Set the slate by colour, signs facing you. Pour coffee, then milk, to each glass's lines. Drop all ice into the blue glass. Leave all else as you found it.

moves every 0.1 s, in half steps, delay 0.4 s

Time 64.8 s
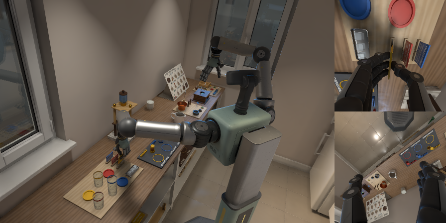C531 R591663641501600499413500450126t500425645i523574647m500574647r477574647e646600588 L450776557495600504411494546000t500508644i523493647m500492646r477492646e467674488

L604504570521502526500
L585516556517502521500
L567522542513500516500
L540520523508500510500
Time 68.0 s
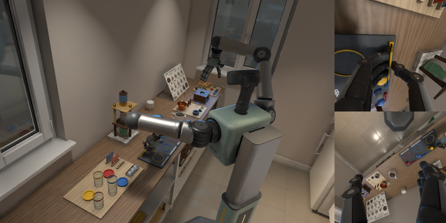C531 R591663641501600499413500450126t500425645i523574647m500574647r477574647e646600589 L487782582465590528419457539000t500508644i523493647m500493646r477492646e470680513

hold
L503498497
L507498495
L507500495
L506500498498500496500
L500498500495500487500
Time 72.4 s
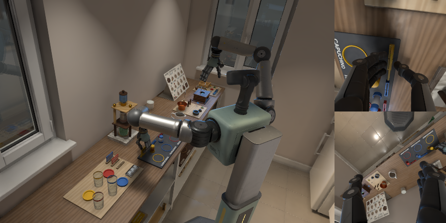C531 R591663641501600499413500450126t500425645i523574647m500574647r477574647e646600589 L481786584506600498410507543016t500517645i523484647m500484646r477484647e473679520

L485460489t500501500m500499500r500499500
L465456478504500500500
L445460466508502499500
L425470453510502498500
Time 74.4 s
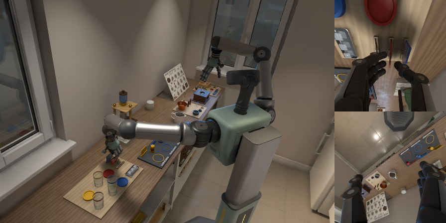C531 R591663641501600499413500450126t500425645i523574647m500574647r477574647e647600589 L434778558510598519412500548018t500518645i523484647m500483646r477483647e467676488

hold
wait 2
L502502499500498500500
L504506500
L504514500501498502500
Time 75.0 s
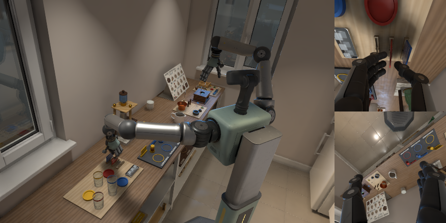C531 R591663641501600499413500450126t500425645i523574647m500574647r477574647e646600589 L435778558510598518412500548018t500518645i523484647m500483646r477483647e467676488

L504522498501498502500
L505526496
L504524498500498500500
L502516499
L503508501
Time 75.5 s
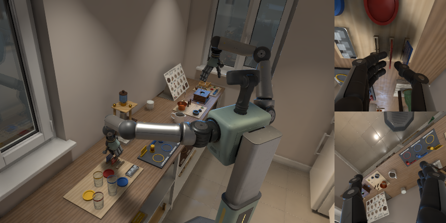C531 R591663641501600499413500450126t500425645i523574647m500574647r477574647e646600589 L435781558510598519411500546018t500518645i523484647m500483646r477483647e467678489

hold
L504500498
Lt500498500i500502500m500501500r500502500
Lt500495500i500506500m500505500r500505500
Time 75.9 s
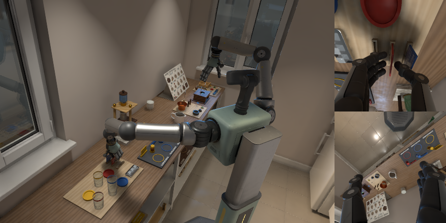C531 R591663641501600499413500450126t500425645i523574647m500574647r477574647e646600589 L435786558510598519411500545018t500518645i523484647m500483646r477483647e467680490

Lt500495500
Lt500495500i500506500m500505500r500505500
Lt500495500i500506500m500505500r500505500
Lt500495500i500506500m500505500r500505500
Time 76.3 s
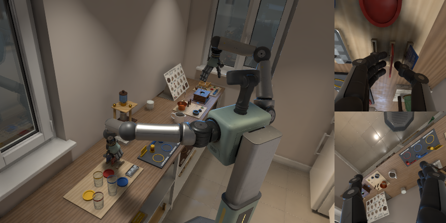C531 R591663641501600499413500450126t500425645i523574647m500574647r477574647e647600589 L435786558510598519411500545017t500518645i523485647m500484646r477484647e467680490

Lt500495500m500505500r500505500
Lt500499500i500501499m500505500r500505500
Lt500495498i500504498m500502499r500503499
Lt500485493i500509496m500506497r500507497
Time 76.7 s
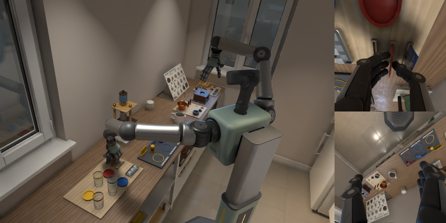C531 R591663641501600499413500450126t500425645i523574647m500574647r477574647e646600589 L435786558510598519411500545004t500511645i523492647m500490647r477491647e467680490

Lt500477487i500514494m500510495r500510494
Lt500475485i500515493m500511494r500512493
L502496499i500515493m500512494r500513494
L502490499t500476486
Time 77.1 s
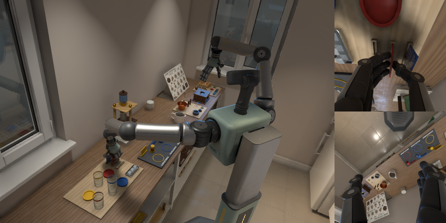C531 R591663641501600499413500450126t500425645i523574647m500574647r477574647e646600589 L435786558510598519411500545000t500511645i523493647m500493647r477493647e467680490

L502482499
L502472499
L503464501
L504468500
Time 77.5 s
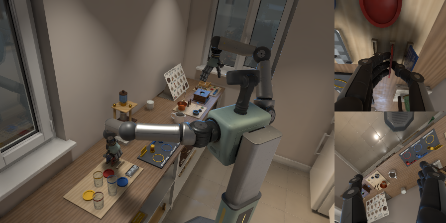C531 R591663641501600499413500450126t500425645i523574647m500574647r477574647e646600589 L435786558510598519411500545000t500509644i523494647m500493646r477493646e467680490

L504478498
hold
hold
L504498498
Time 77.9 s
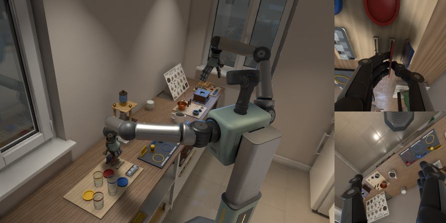C531 R591663641501600499413500450126t500425645i523574647m500574647r477574647e646600589 L435780558509598519411500545000t500509644i523494647m500493646r477493647e467677488

hold
L504496500
L512494508501500502500
L522490521502500504500
L539484538504500505500
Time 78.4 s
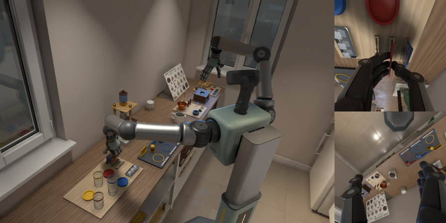C531 R591663641501600499413500450126t500425645i523574647m500574647r477574647e646600589 L435779558509598519411500545000t500509644i523494647m500493646r477493647e467677488

L557478555505500507500e501488513
L569476569506500509500
L578474580506502510500
L583478581508502510500
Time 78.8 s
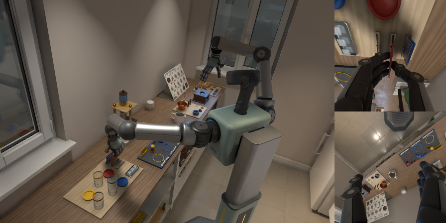C531 R591663641501600499413500450126t500425645i523574647m500574647r477574647e646600589 L439777563507598520411497545000t500509644i523494647m500493646r477493647e467677487

L581482582508500510500
L581484582508500510500e504494559
Re494502502 L583486581508500510500e508494568
L583490583508500510500e512498573
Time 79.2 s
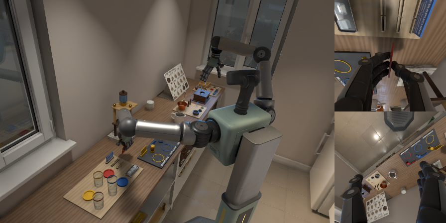C531 R591663641501600499413500450126t500425645i523574647m500574647r477574647e646600589 L455772579501597525412489546000t500509644i523494647m500493646r477493647e467675493

L583494581508502510500e517502579
L581494582509502511500
L581498582509500511500
L581502583508500510500
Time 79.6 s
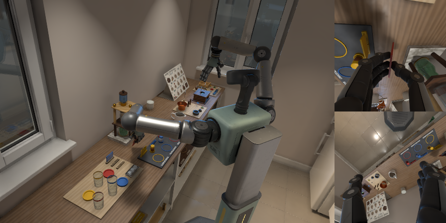C531 R591663641501600499413500450126t500425645i523574647m500574647r477574647e647600589 L470770595495595530413481545000t500509644i523494647m500493646r477493647e468674502

L580506580508500510500
L583508581509502511500e550510596
Re493502503 L580512580509500511500
L577514579508500510500
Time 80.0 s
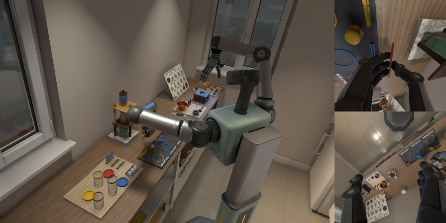C531 R591663641501600499413500450126t500425645i523574647m500574647r477574647e646600589 L489770615487592536415471544000t500509644i523494647m500493646r477493647e475675525

L573518574508500510500
L560524558506502509500
L543524543505502507500t500477487r500514493
L522518523
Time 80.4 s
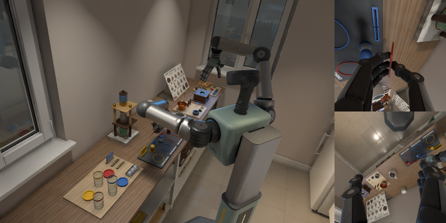C531 R591663641501600499413500450126t500425645i523574647m500574647r477574647e646601588 L504772631481589541417463542000t500509644i523494647m500493646r477493647e483677540

L512514508
L503506501
hold
hold
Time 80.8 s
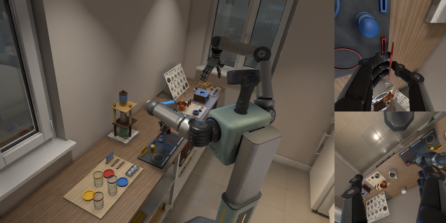C531 R592663641501600499413500450126t500425645i523574647m500574647r477574647e647600589 L515778644476587544420457541000t500509644i523494647m500493646r477493646e496682553

hold
hold
L501498497
L500498496
hold
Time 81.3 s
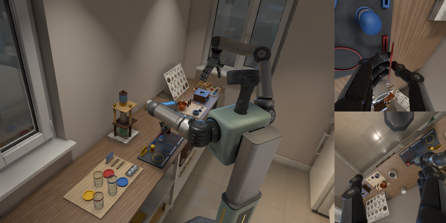C531 R591663641501600499413500450126t500425645i523574647m500574647r477574647e647600589 L516779644476586544420457541000t500509644i523494647m500493646r477493646e497684555

L498498496
hold
hold
hold
L503500497
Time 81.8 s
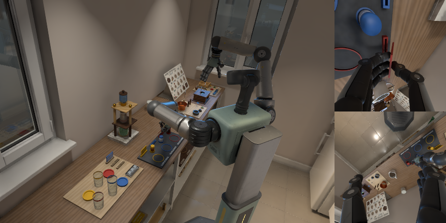C531 R591663641501600499413500450126t500425645i523574647m500574647r477574647e647600589 L516779644476586544420457541000t500509644i523494647m500493646r477493646e497684555

L507500495
L510502492
L511502491499500498500
L510502492
L509502494
L507504495
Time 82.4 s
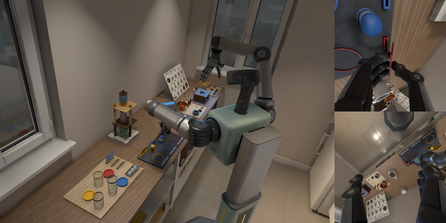C531 R591663641501600499413500450126t500425645i523574647m500574647r477574647e647600589 L516780644476586544420457541000t500509644i523494647m500493646r477493646e497684555

L507506495
L503506497
L502504499
L499502498
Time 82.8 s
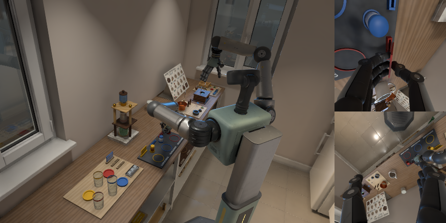C531 R591663641501600499413500450126t500425645i523574647m500574647r477574647e647600589 L518781642477587544419458541000t500509644i523494647m500493646r477493646e497685555

L499502498
L497502499
hold
L497500499
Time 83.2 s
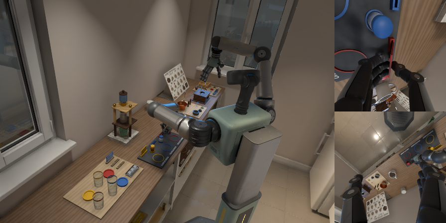C531 R591663641501600499413500450126t500425645i523574647m500574647r477574647e647600589 L519782642477587544419458541000t500509644i523494647m500493646r477493646e498686555

L497502499
L497504499
L501498497
hold
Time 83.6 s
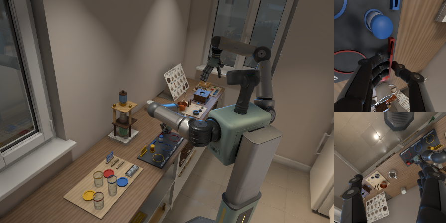C531 R591663641501600499413500450126t500425645i523574647m500574647r477574647e647600589 L519783642477587544419458541000t500509644i523494647m500493646r477493646e498686555

hold
hold
hold
hold
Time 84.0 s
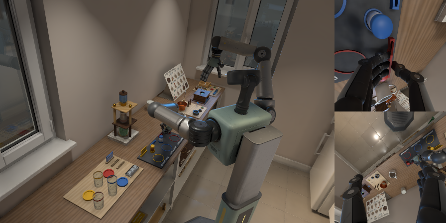C531 R592663641501600499413500450126t500425645i523574647m500574647r477574647e647600589 L519783642477587544419458541000t500509644i523494647m500493646r477493646e498686555

hold
L500498496
L502498495
L504498494499500498500
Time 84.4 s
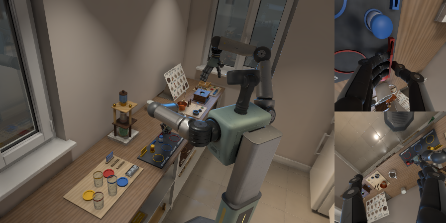C531 R591663641501600499413500450126t500425645i523574647m500574647r477574647e647600589 L519783642477587544419458541000t500509644i523494647m500493646r477493646e498686555

L503498497498500494500
L497498499494500485500
L493494503490500480500
L489494505489500479500
L489494505489500479500
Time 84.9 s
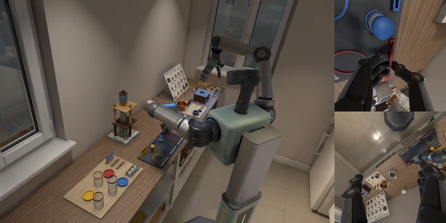C531 R591663641501600499413500450126t500425645i523574647m500574647r477574647e647600589 L519783642478587543419459542000t500509644i523494647m500493646r477493646e497686554

L488494503489500479500
L488494503489500479500
L488496503491500478500
L488498503492500480500
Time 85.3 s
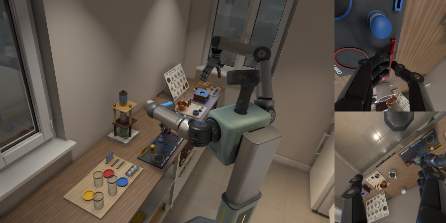C531 R591663641501600499413500450126t500425645i523574647m500574647r477574647e647600589 L518782643489592538415472544000t500509644i523494647m500493646r477493646e496686553

L488498503490500480500
L488498503490500480500
L488498503491500482500
L491502499491500489500
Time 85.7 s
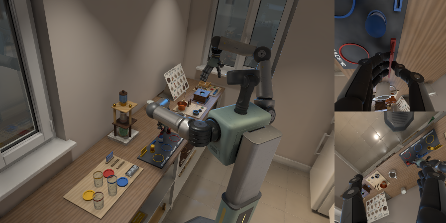C531 R591663641501600499413500450126t500425645i523574647m500574647r477574647e647600589 L515782644506595530411492545000t500509644i523494647m500493646r477493646e497687554

L498504501492500497500
L501508502491500504500
L501510502491500506500
L503506501492498507500
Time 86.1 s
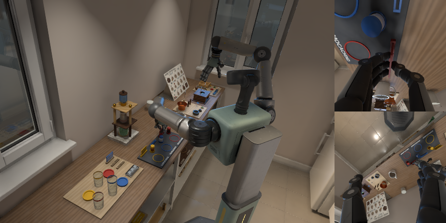C531 R591663641501600499413500450126t500425645i523574647m500574647r477574647e647600589 L512782644520595522411508545000t500509644i523494647m500493646r477493646e502688558

L503504501
L502506499499500503500
hold
hold
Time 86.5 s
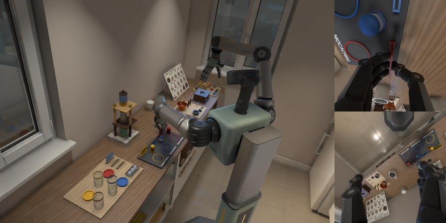C531 R592663641501600499413500450126t500425645i523574647m500574647r477574647e647600588 L513784645519597516411509545000t500509644i523494647m500493646r477493646e511689564

hold
L500500496500500500500t500487494i500509497m500507498r500508497
Lt500499500i500501500m500501500r500501500
Lt500501500i500499500m500499500r500499500
